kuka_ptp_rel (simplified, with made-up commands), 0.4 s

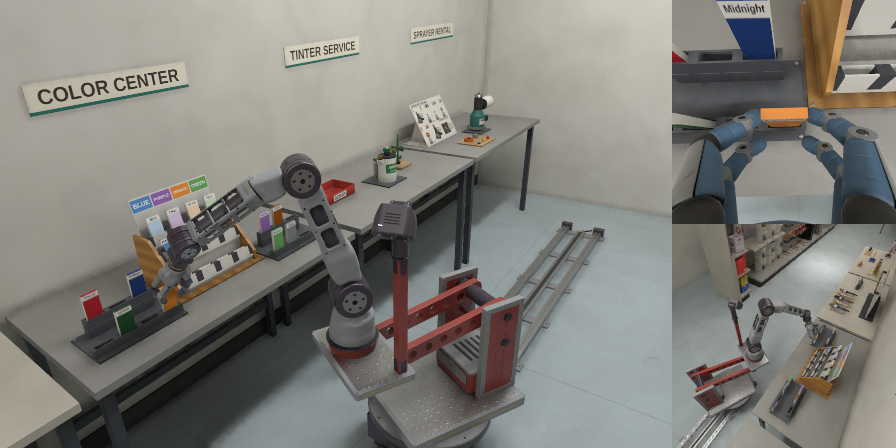R joints 13 12 109 -39 44 166, 836 -227 102, 25 -50 -83, -90 -44 0, 47, tips 18 -30 147, 18 32 147, -18 29 147, -18 -29 146. Torso joints 140. Base. Camera 873 1214 903, -36 -84 -41, -91 42 -6

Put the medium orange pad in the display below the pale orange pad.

PTP_REL {A1 0.07, A2 0.13, A3 -0.40, A4 0.73, A5 0.48, A6 -0.82}
GRIP(29.1)
SET_thumb({thumb_x 0.0, thumb_y 19.8, thumb_z -7.9})
SET_index({index_x 0.0, index_y -28.4, index_z -12.9})
SET_middle({middle_x 0.0, middle_y -29.9, middle_z -12.9})
SET_ring({ring_x 0.0, ring_y 28.7, ring_z -11.9})
